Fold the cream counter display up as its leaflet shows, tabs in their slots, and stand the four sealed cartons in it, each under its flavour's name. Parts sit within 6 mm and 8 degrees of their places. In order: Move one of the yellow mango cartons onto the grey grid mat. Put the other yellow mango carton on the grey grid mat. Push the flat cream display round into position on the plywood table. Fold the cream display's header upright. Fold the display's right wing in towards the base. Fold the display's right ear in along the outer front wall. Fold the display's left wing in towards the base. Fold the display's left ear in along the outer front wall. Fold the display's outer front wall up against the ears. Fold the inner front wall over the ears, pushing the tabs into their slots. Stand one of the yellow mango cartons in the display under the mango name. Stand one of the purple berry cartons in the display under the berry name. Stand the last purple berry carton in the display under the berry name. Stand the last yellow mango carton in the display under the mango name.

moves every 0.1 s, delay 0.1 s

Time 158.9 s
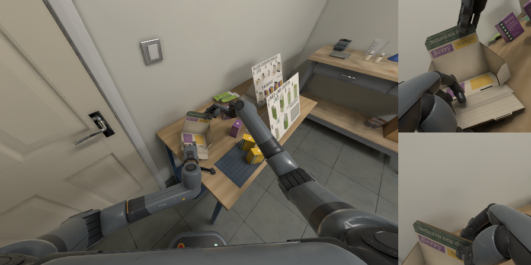C548 R507625388422560481476499597000t519545622i525559624m506557623r487555621e574604287 L490653348495590543511543410026t518484609i526426609m506456575r487460567e417615261

R489517496498500489500 L500503506t500496499i500503500
R487517497498500488500 L500504502500500500500i500502500
R487518497498500488500 L500504500t500492498i499507498m500500498r500500498
R488519496498500488500 L501504499t501487497i499512495m500500497r500500497
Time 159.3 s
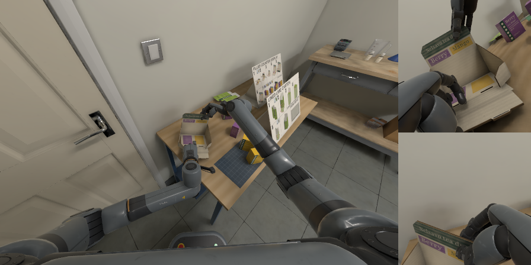C548 R502625387431570482476501597000t519545622i525559624m506557623r487555621e573603289 L490654349495590543511544411022t517480607i526428609m506456575r487460567e417615261

R489519496498500488500 L501504499t501486496i499513494m500500497r500500497
R491520496498500489500 L501503500t501487496i499511495m500500497r500500497
R494520496498500491500 L502503500500500500500t501492498i500505499m500500497r500500497
R498519497497501494500 L502503500t501494499m500500497r500500497
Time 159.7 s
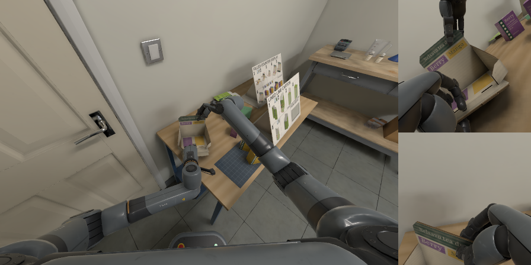C548 R497626386442580484476503597000t519545621i525559624m506557623r487555621e571601291 L490655348495590543511544411001t518467604i525443602m506456571r487460563e417615260

R499520497 L502503500t501498500i500498502m500500497r500500497
R499520497497500498500 L501503500t501491497i499508499m500500497r500500497
L500503500t502487494i499511497m500500497
L501503499t502488495i499510497m500500497r500499498
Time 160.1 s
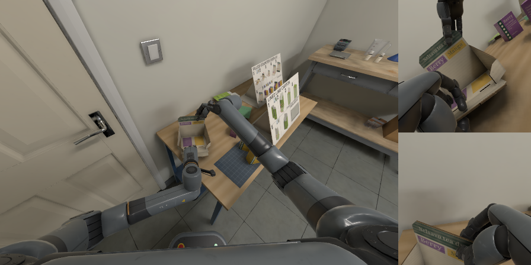C548 R497626386444581484477503597000t519545621i525559624m506557623r487555621e570601292 L490656347495590544511544411000t518465606i525443605m506456567r487460559e417616260

L501504498t502487495i499511496m500500497
L501504498495500500500t501490496i499509497m500499498
R500520497 L500504499491500499500t501493497i499507497r500499499
L500504500486500499500t501496497i500505498m500499499e501498505
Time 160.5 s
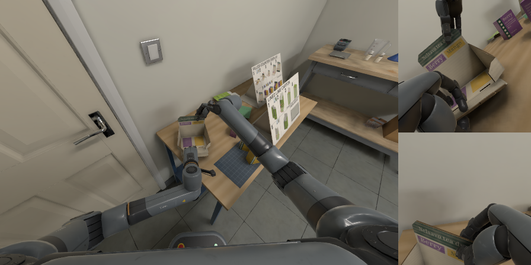C548 R496626386444581484477503597000t519545621i525559624m506557623r487555621e570601291 L490656346495591541511541409000t517464607i525443607m506455564r487459557e417616259

L500504500483501498500t501498498i500504499r500499499
L500504501482501498500t501498498i500503500
L501504501481501498500t500498498i500502501m500500501r500500501
L501504500481501498500t500498498i500501501m500501503r500500502
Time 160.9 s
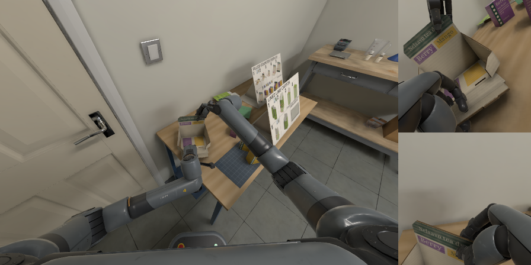C548 R496626386444581484477503597000t519545621i525559624m506557623r487555621e570601291 L490657346498598519512519403002t517468609i525443606m506455563r486458556e418615262

L502505500482501498500i500500502m500501504r500501503
L502505500485501498500t500497497m500501504r500501504
R500520497 L501504499488501499500t501494496i500501502m500500504
L501504499492501500500t501487493i499507500
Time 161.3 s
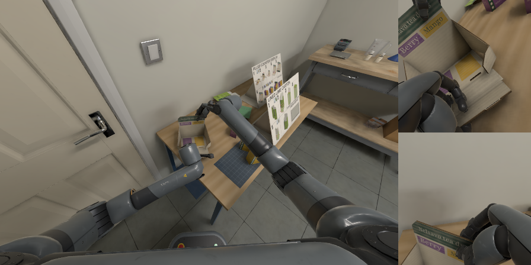C548 R497626386444581484477503597000t519545621i525559624m506557623r487555621e570601291 L490658345501600497512497401003t517470610i525443605m506456567r487459560e421615266

L501504500495501500500t503480488i499513495m500500499r500500499
L501504501496501500500t503476485i498516493m500500497r500499498
L500504502496501500500r500500497
L500503503495501500500t503479487m500500497r500499497
